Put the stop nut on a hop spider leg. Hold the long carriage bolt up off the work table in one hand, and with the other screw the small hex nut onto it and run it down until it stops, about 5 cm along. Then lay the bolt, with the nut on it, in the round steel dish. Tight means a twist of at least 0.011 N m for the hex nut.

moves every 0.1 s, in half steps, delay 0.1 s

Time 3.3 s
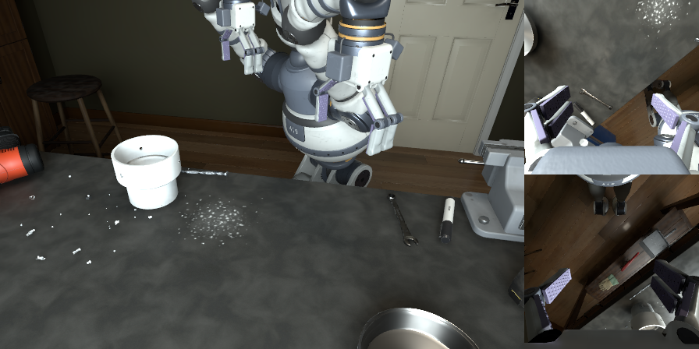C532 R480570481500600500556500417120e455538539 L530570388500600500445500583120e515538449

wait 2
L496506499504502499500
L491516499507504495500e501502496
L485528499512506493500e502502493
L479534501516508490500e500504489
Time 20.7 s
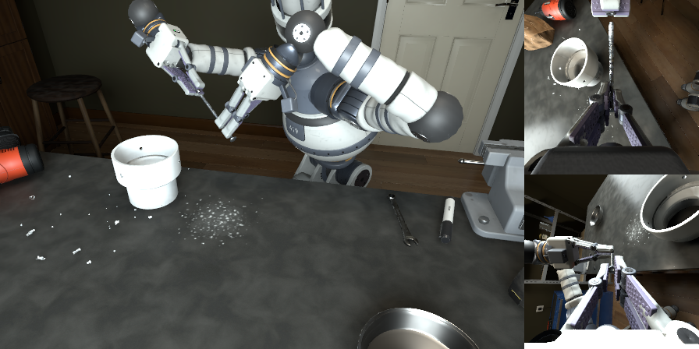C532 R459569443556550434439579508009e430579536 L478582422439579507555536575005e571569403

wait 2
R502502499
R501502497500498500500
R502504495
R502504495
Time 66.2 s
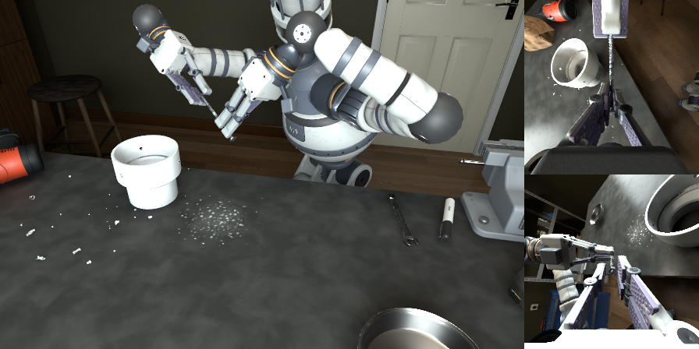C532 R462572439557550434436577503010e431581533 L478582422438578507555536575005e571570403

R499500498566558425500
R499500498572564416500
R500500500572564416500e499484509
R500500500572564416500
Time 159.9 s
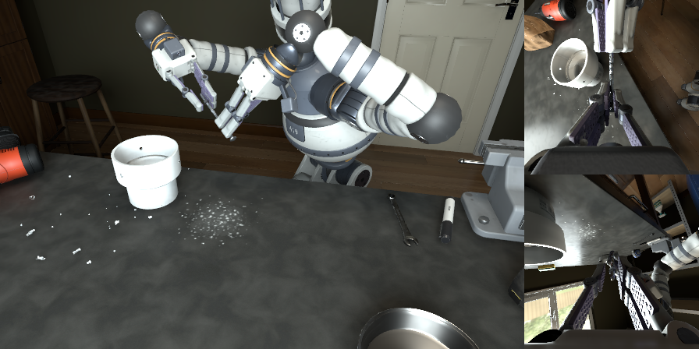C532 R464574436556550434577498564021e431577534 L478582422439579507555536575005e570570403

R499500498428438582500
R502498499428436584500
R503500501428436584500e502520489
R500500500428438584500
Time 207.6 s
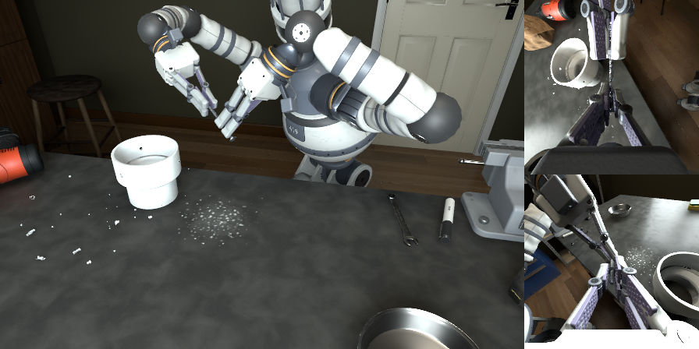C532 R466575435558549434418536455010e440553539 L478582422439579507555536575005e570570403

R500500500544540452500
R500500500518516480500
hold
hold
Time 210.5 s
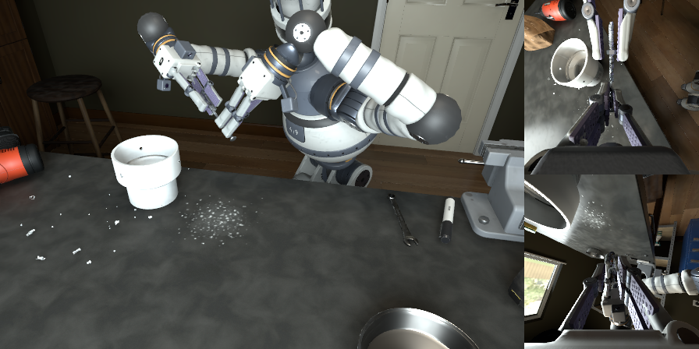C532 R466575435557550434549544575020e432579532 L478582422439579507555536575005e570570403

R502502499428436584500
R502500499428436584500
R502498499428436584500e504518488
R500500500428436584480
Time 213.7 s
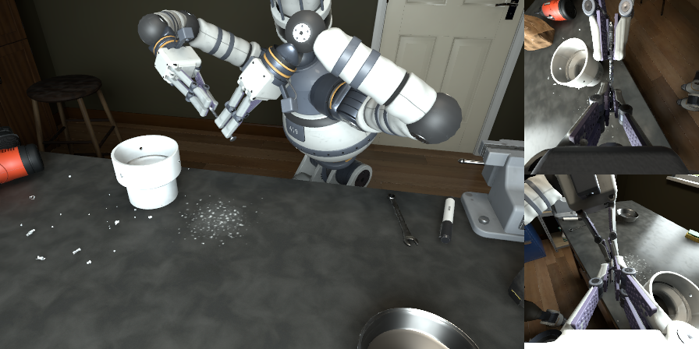C532 R466575435557549435425499434008e437558539 L478582422439579507555536575005e570570403

R500498500572564418500
R500498500567560422500
R499500498544538450500
R499500498520516480500
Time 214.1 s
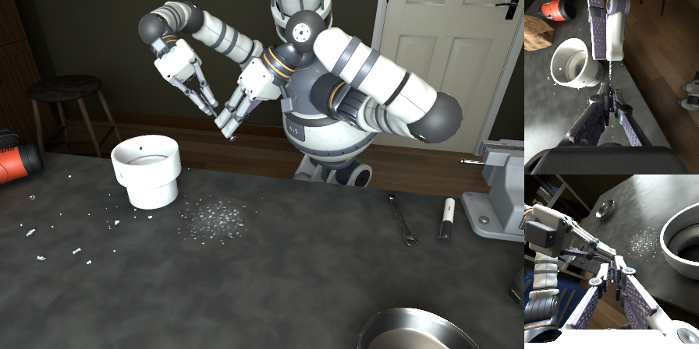C532 R466575434557549434426566485019e441551539 L478582422439579507555536575005e570570403

hold
R500500500500500500500
hold
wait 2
R501500502472476534500
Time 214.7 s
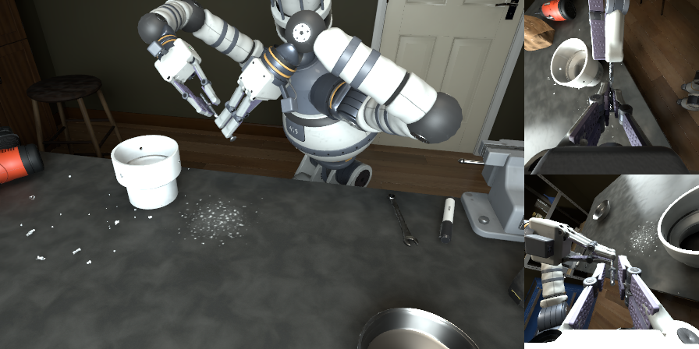C532 R466575434557550434427567487020e441551539 L478582422439579507555536575005e570570403

R501502502443452566500e482524502
R501502502428438584500
R500502500428438584500
R500498500428436584500e480536497
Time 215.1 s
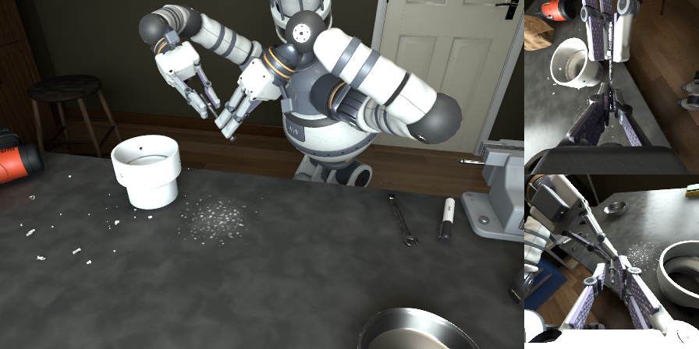C532 R466575435556550434421510440020e438556540 L478582422439579507555536575005e570570403

R500500500428436584500
R498502501428436584500
R500502500426436584500
R500500500428436582500e486538490
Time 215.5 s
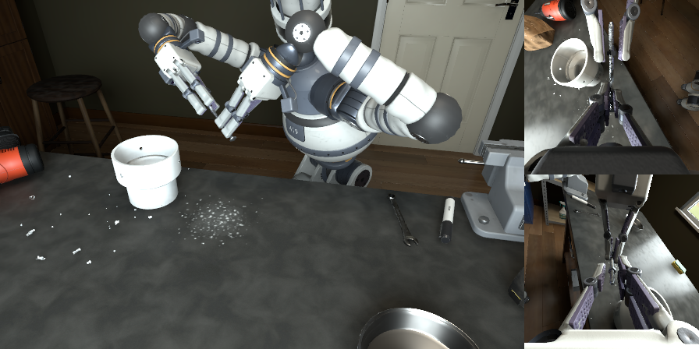C532 R466575435557550434460446425020e435561539 L478582422439579507555536575005e570570403

R500500500428436584500
R497502499428438584500
R499500498428438584500
R499500498428436584500e493534488
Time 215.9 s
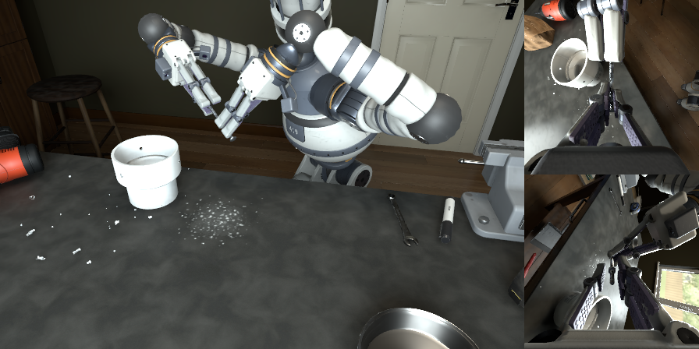C532 R466576435557550434539414469020e433569537 L478582422439579507555536575005e570570403

R499500498428436584500
R499500498428436584500
R500500500426436584500
R500498500426436584500e498528488
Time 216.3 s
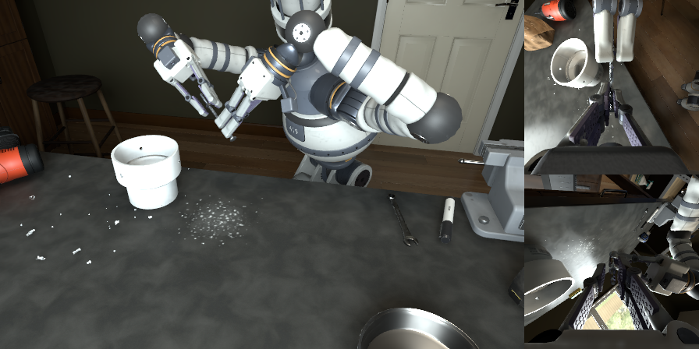C532 R466575434557550435581452534020e432574534 L478582422439579507555536575005e570570403

R500500500428438584500
R501500497428438584500
R502496499428436584500
R500498500428436584500e502522489
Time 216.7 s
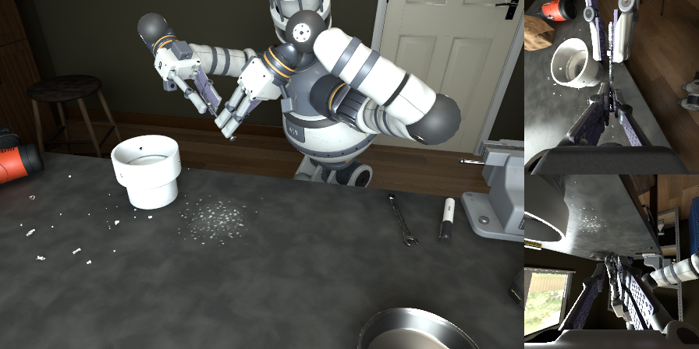C532 R466575434557550435562526574020e432578532 L478582422439579507555536575005e570570403

R500500500428436584500
R502500499428438584500
R502502499428438584500e502522489
R503500501428436584500
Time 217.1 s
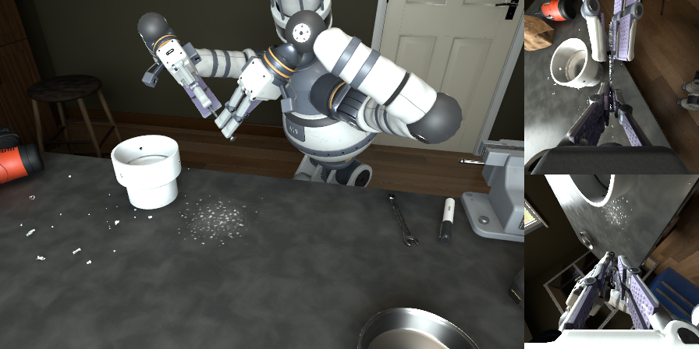C532 R466575434556550434498580560020e432582529 L478582422439579507555536575005e570570403

R500500500428436584480
R500500500428436582500e503518490
R500500500436444575500
R500500500482486520500
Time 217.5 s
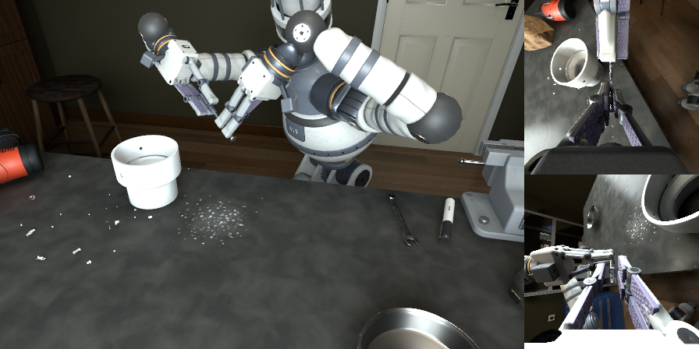C532 R466575434557550434436577504013e433586527 L478582422439579507555536575005e570570403

R502498499534530460500
R500500500566558423500
R500500500574564416500
R500500500574564416500
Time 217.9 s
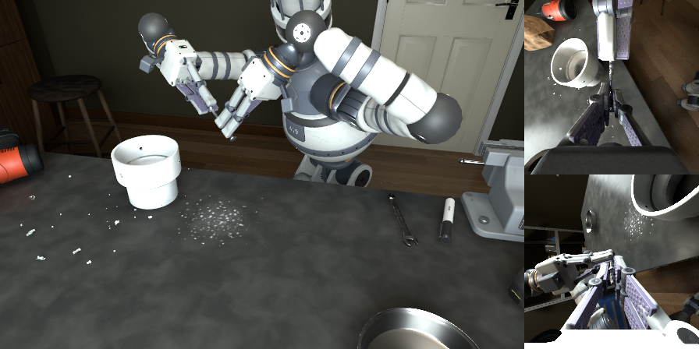C532 R466575434557550434478586546008e432582530 L478582422439579507555536575005e570570403

R500500500572564416500
R499500498574564416500
R497500499572562416500
R498500501574564416500e501478508
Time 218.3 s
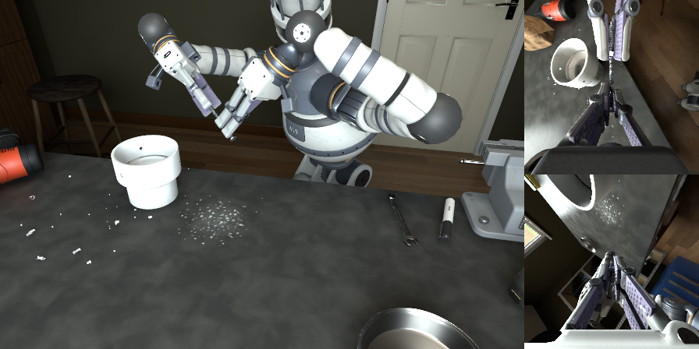C532 R466575434557550435547546576008e432577532 L478582422439579507555536575005e570570403

R500502500574564416500
R500502500572564418500
R500502500574564416500
R501500502572562416500e503478508
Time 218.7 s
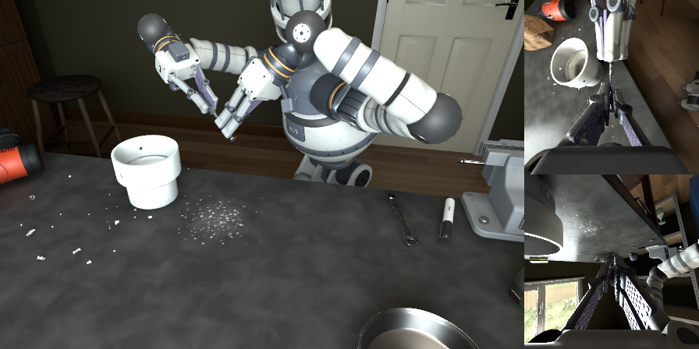C532 R466576434557550434582471549008e432572535 L478582422439579507555536575005e570570403

R501500502572564416500
R500500500574564416500
R500500500572562416500
R502500499572562416500e508474510
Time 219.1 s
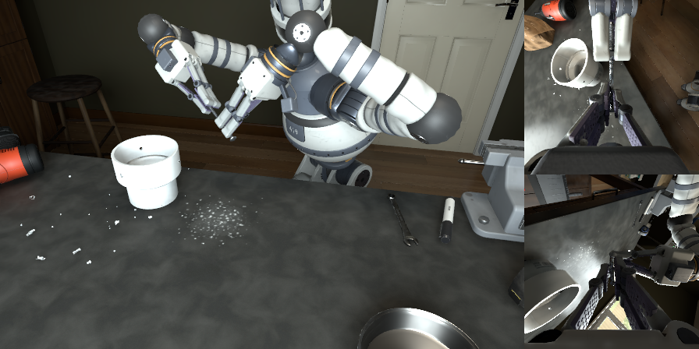C532 R466576434557549435556418487008e433567537 L478582422439579507555536575005e570570403

R501500502574564416500
R503500501572564418500
R502500499574564416500
R502498499574564416500e515470505
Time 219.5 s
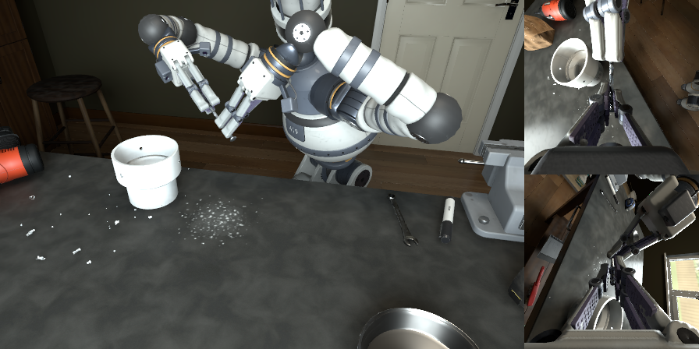C532 R466576435557549434489426434008e435561539 L478582422439579507555536575005e570570403

R500498500574564416500
R500498500572562418500e514476503
R502498499572564416500
R502500499572564416500
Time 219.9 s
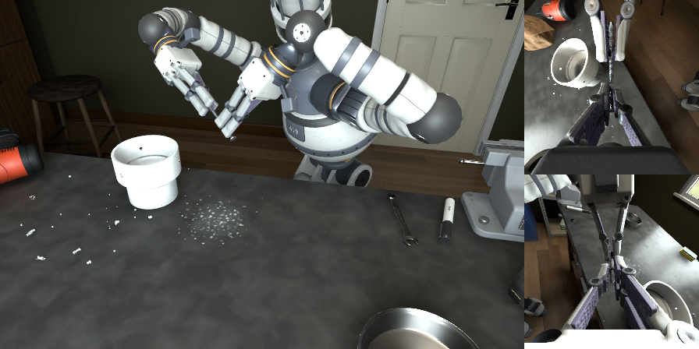C532 R466576434557550434430488430008e438555539 L478582422439579507555536575005e570570403

R500500500574564416512e520472501
R500500500572562418500
R499498498568560424500
R499498498544540450500
